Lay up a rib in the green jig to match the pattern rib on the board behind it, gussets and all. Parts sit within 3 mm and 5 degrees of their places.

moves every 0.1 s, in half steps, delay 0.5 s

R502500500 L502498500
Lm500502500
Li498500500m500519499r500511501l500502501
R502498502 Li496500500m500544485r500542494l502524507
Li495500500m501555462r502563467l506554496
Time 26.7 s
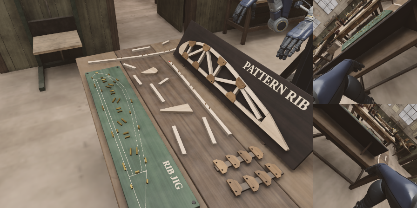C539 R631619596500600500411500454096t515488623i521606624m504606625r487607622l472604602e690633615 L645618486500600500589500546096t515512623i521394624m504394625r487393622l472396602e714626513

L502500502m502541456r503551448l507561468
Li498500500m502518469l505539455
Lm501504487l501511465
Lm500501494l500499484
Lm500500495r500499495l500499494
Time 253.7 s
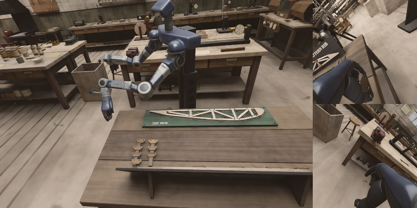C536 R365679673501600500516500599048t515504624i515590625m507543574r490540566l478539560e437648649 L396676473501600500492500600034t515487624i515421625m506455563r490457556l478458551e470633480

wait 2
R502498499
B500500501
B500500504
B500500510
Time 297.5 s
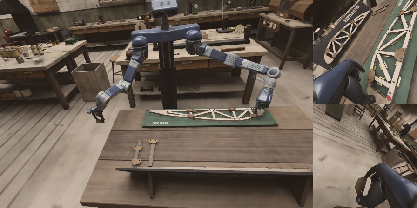C536 R382677467500600500417500555033t515514624i515580625m507545563r490542556l478542551e423647525 L650679466500600500564500577048t515496625i515410626m506456575r490460567l478461560e629625548

B512488438
B513486432
B514485427
B515484424
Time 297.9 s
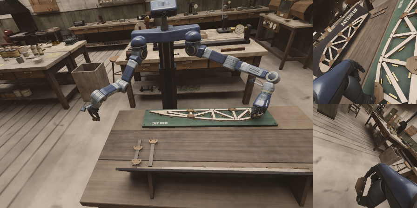C536 R370677475500600500421500562033t515514624i515580625m507545563r490542556l478542551e416647529 L637679453499600500570500571048t515496625i515410626m506456575r490460567l478461560e622625536

B516483421
B516483420
Rt502516498r500501500 B515483420
B515484422
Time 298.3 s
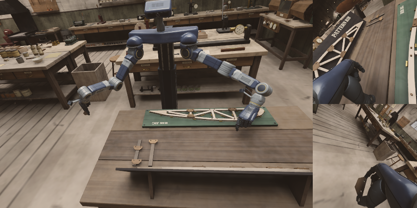C536 R346677497500600500434500575033t515514624i515580625m507545563r490542556l478542551e400647543 L604679426499600500582500557048t515496625i515410626m506456575r490460567l478461560e605625511

B515484424
B514485428
B513486433
B512488439
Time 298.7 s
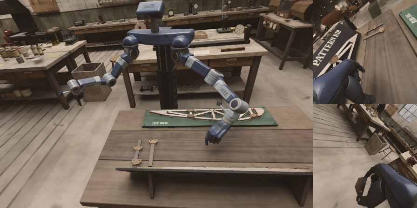C536 R320677532500600500453500588033t515514624i515580625m507545563r490542556l478542551e384647564 L554679402500600500593500536048t515496625i515410626m506456575r490460567l478461560e575625485

B511489447
B509491455
B508493463
B506495473
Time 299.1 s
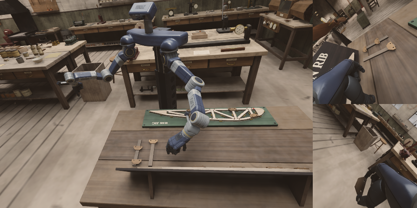C536 R305677567500600500472500596033t516514624i515580625m507545563r490543556l478542551e373648587 L508679392500600500599500516048t515496625i515410626m506456575r490460567l478461560e541625467

B504496483
B501498493
hold
hold
